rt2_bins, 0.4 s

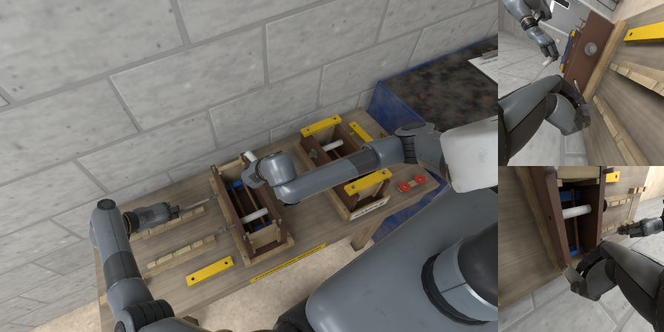R 545 -48 199, 71 -48 -52, 9 79 -60, 15, tips 19 28 124, 25 60 126, 6 60 124, -14 42 56. L 622 272 96, 40 -33 -85, 31 93 -21, 17, tips 17 -28 123, 25 -61 124, 6 -61 125, -14 -43 56. Base. Camera 99 185 931, 52 -23 -82, -53 -84 -10

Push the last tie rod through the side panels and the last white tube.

0 133 143 126 179 148 72 253 127 129 128 128 128 128 128 129 129 128 128 128 128 128 128 128 128 128 249 128 128 128 128 128 128 128 128 128 128 128 128 128 128 128
